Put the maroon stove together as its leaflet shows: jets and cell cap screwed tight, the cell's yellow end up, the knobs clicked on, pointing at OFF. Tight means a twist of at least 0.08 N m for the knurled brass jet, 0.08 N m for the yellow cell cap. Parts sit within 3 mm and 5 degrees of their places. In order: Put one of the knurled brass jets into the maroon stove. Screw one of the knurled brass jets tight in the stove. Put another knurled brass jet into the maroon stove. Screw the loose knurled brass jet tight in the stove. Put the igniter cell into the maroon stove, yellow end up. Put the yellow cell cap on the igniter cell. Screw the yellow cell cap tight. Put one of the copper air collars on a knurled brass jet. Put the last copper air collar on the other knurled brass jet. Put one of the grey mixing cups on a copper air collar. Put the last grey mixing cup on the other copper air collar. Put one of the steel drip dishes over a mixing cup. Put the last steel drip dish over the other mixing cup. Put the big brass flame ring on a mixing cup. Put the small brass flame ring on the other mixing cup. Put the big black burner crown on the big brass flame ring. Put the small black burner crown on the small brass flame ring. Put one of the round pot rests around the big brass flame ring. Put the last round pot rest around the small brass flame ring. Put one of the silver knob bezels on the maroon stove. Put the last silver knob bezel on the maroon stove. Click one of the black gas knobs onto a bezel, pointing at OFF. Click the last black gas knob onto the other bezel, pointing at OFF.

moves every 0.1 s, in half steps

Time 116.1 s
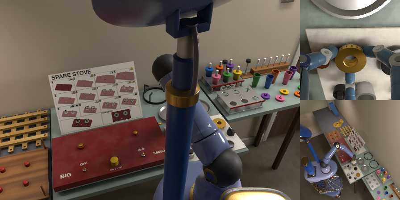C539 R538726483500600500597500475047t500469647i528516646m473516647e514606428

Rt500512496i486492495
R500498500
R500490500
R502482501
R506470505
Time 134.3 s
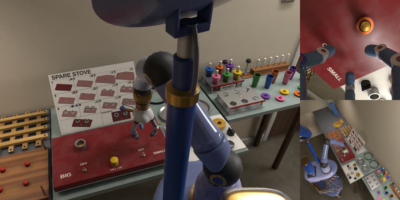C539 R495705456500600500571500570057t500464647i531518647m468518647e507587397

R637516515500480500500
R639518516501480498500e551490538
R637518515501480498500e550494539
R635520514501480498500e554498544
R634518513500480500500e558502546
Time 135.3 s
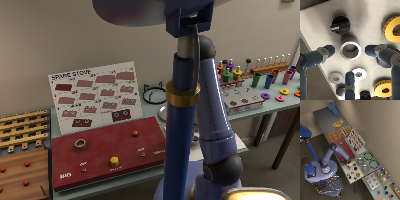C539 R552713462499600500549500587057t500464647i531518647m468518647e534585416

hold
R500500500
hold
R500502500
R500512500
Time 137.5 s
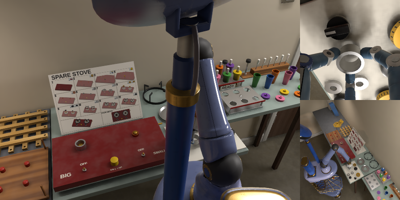C539 R551720462500600500548500588040t500473646i524514646m475515646e534589422

R459436502
R427428505
R402434506
R384444506498500499500
R378456506
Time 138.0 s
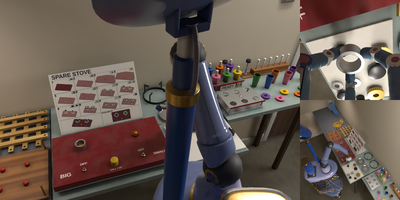C539 R528704463500600500548500588040t500473646i524514646m475515646e525583408

R373466506e449506467
R372472507e448512475
R370478507
R375482507
R386486505
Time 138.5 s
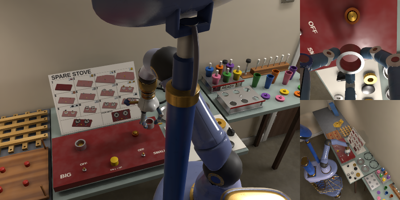C539 R495698465501600500548500588040t500473646i524514646m475515646e512586401

R407490504
R434494504
R459498502
R481498502
hold
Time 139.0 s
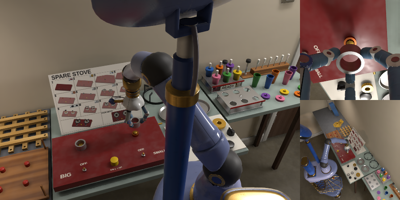C539 R482697465500600500548500588040t500473646i524514646m475515646e506590401

hold
hold
R500510500
R500524500
R500540500
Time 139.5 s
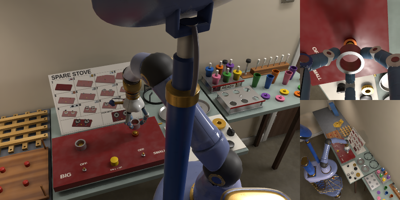C539 R482700465500600500548500588040t500473646i524514646m475515646e505590402

R498548499
R499544497
R501534498
R502526501
R500522500
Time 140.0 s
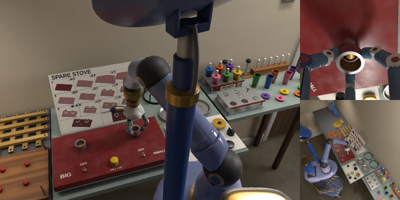C539 R482710465500600500548500588040t500473646i524514646m475515646e503595405

R500520500
R500516500
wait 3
Rt500508497i490494496m510493496
Rt500503499i497498499m503498499
Rt500499500i501500500m499500500
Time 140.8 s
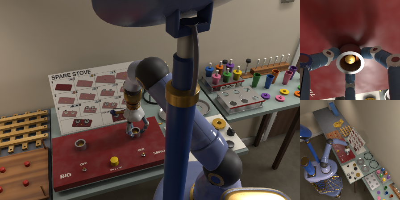C539 R481713465500600500548500588042t500472646i525514646m474515646e502596407

R500496500t500499500i501501500m499501500
R500486500t500498500i501501500m499501500e498496490
R504476502t500498500i502501500m498501500
R514464513t500494500i505503500m495503500
R530458530500502500500t500489500i510505500m490505500
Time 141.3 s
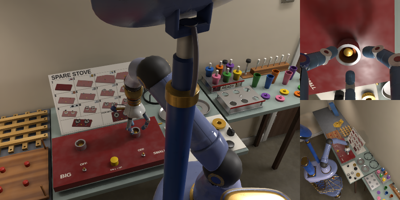C539 R483707467500600500548500588051t500467647i529517647m470518646e503595405

R554468555500504500500t500485500i513507500m487507500
R572484577500504500500t500483500i515509500m484509500
R582500588498506499500t500482500i516509500m484509500
R587508591500506500500t500482500i517510500m483510500
R587514591500506500500t500483500i517509500m484509500
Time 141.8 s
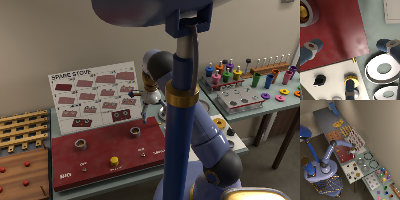C539 R503705488500600499552501585105t500440647i551530647m447531647e510598417

R587518591502506501500t500481500i516509500m484509500
R587524593502506501500t500482500i516509500m485509500
R584524589503506499500t500489500i512507499
R574522578t500494500
R561520563502504501500t500496499
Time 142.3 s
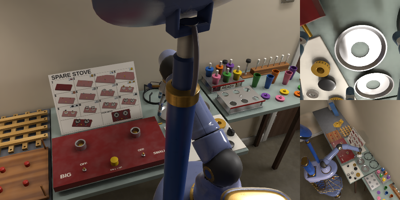C539 R523711510500600499556501583142t500419647i571541646m429541647e520611436

R543514545t500498500
R525510527
R510504511t500501500
hold
hold
hold
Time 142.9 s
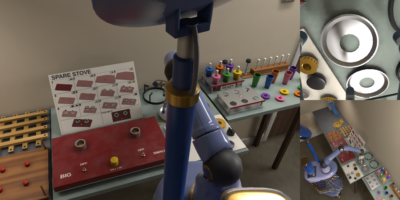C539 R528713515500600500557501582142t500418647i571541646m429541647e524617441

R500510500
R501522498
R502542496e490522506
R502554496e487530509
R501556498e495530511
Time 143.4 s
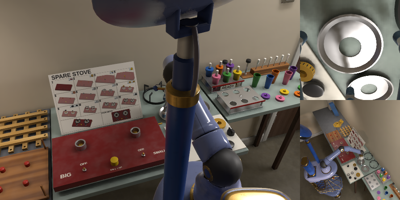C539 R528721514500600500557501582142t500418647i571541646m429541647e523621442

R500548500t500503500i497498500m502498500e499524511
R500534500t500505500i495497500m504497500e501518507
R498522499t500505500e500510504
R500510500t500504500i496498500m503498500
Rt500503500i495498500m503498500
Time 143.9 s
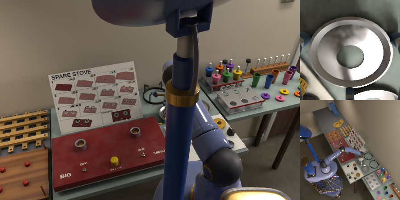C539 R528729514500600500557500582136t500424647i565538647m433538647e523625444

Rt500503500i495498500m504498500
Rt500499500i499499500m501500500
Rt500503501i494496502m506497502
Rt500509502i488492503m512493503
Rt500512503i484491504m516491504
hold
R500496500i485492503
R500486500501500498500
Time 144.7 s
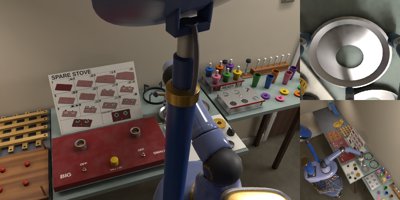C539 R528729514500600500557500582131t500426647i563535647m436536647e523625444

R499472497
R488446492
R475424483
R447416468
R420422449
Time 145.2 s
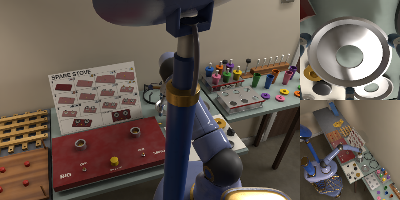C539 R521712510500600501557499582131t500426647i562536647m436536647e520614438

R401438437
R392454433
R389468431
R385476429
R386484428m514491503e450488443
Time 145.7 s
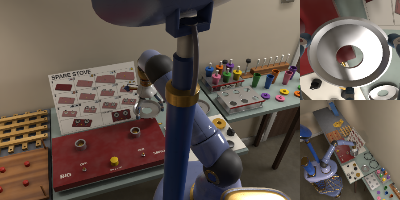C539 R492702492500600501557499582131t500426647i562536647m436536647e508603421

R384488427
R386494428
R385496429
R385500429
R385502429
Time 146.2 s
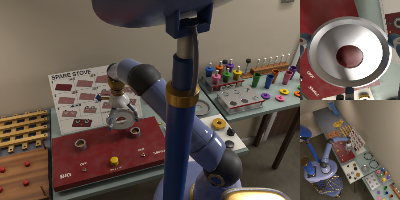C539 R462701472500600500557499582131t500425647i562536647m436536647e496603407

R385504429
R388506428i486491502m514491503
R388508429
R390510429e455540465
R399510438500500500500
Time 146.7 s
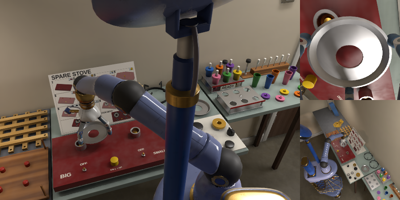C539 R433704454501600500557500582131t500425647i562535647m435536647e485610398

R415508446
R442506463
R465504476
R483502490
hold
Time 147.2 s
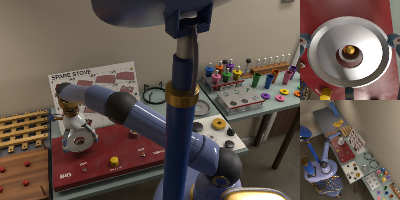C539 R422705446501600500557499582131t500425647i562535647m435536647e480617395

hold
hold
R501508503
R501520503
R501526503i487491502
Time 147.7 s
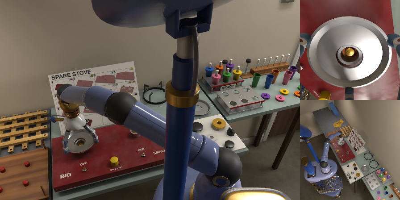C539 R422708447500600500557500582131t500425647i562535647m435536647e479618395

R502526501
R500526500
R500524500
R500522500
R502518501
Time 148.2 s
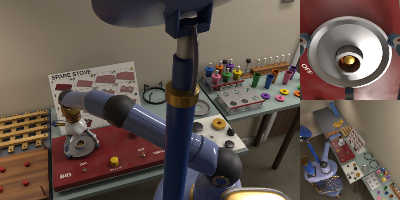C539 R422714447501600500557500582131t500425647i562535647m436536647e478621396

R500510500
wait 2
R500502500t500506501i494495501m507495502
Rt500499500i500500501m500500501
Ri501500500m499501500
Rt500499500i501501500m499501500
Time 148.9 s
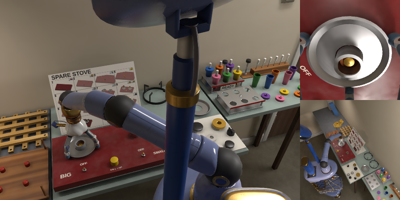C539 R422715447500600500557500582135t500423647i564536647m434537647e478622396

R500498500t500498500i501501500m499501500
R500494500t500498500i502501500m498501500
R500484500t500495500i506504500m496502500
R505472503m497503500
R529464514t500498500i504503500
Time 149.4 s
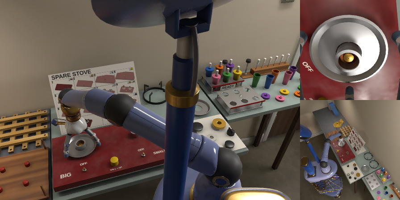C539 R422711447500600500557500582142t500418647i570540647m429540647e479620396

R557460529m499501500
R587466546500498500500i500501500
R607474560
R617482565500498500500e542454524
R622488565498496499500
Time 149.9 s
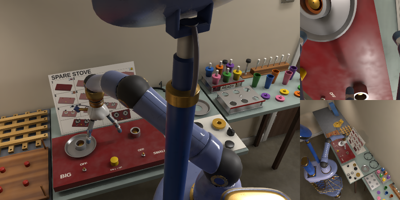C539 R447704461499600501556500583142t500418647i571541647m429541647e488607400

R622492565
R621494567
R621496567500498500500
R620498564
R620500564501498498500
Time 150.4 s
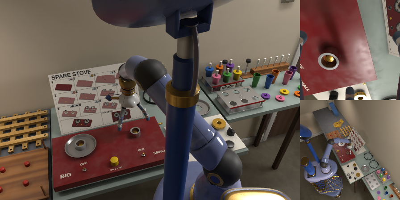C539 R479703479499600500554501584142t500418647i571541647m429541647e501600410

R622502565501498498500
R621502567500496500500e542504547
R621504567
R619506566501498498500
R622506565501498498500
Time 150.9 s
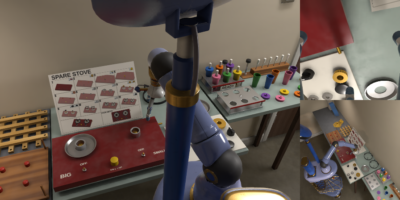C539 R510705497500600500552500586142t500418647i571541647m429541647e512602424

R620506564
R620508564502498501500
R619510566
R622510565503498499500
R620514564501498498500
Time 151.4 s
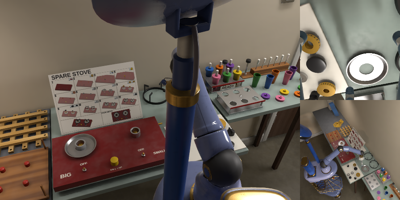C539 R542707514500600500550500587142t500418647i571541647m429541647e529610439

R616516563500498500500
R606518557502498501500
R588518547503498499500
R560518533
R535516519
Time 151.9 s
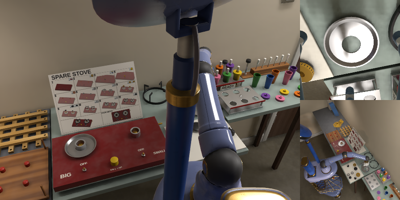C539 R564712526500600499548500588142t500418647i571541647m429541647e546626449

R514510509
hold
hold
hold
R500510500
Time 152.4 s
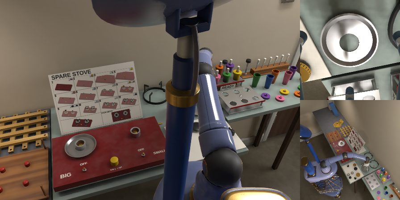C539 R565713527500600500548500588142t500418647i571541647m429541647e547628450

R501522498
R501542498
R500556496
R501558498
R501548498t500503500i498499500m503499500
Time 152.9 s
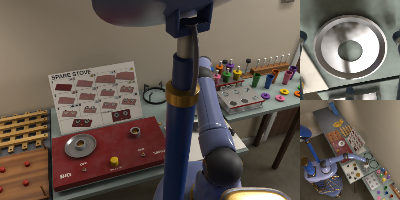C539 R565725526500600500548500587142t500418647i571541647m429541647e548633452

R500534500t500505500i496498500m505498500
R500522500i496498500e496516505
Rt500504500i497498500m503499499e495508502
R500502500i497498499m503498499
Rt500503500i497498500
Rt500498500i501500500m504498500
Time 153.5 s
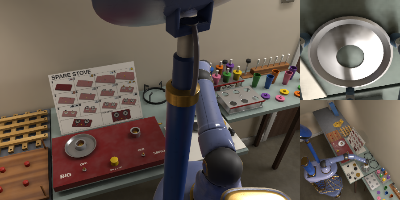C539 R565729526500600500548500587134t500424647i565538646m436537646e547636452

Rt500502500i496498501m504498501
Rt500507502i490494503m509495503
Rt500512502i483490503m515491503
Rt500512503i483490503m516491503
R498498499i484491503
R495488497
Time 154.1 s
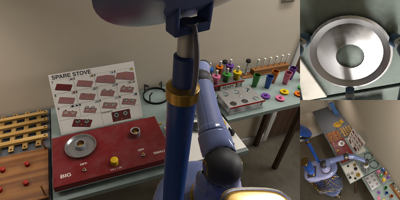C539 R565729526500600500548500587131t500425647i563537647m438536647e547636452

R488476492
R469460476
R447450461
R422448445
R406450433
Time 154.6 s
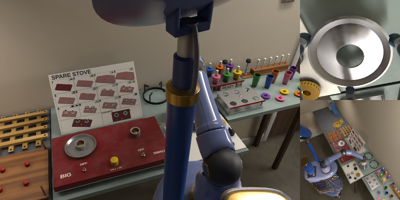C539 R552718517500600501548499587131t500425647i563537647m438536647e538621447

R397456424497498501500
R395460423
R395466423e435442436
R395468423
R393472422
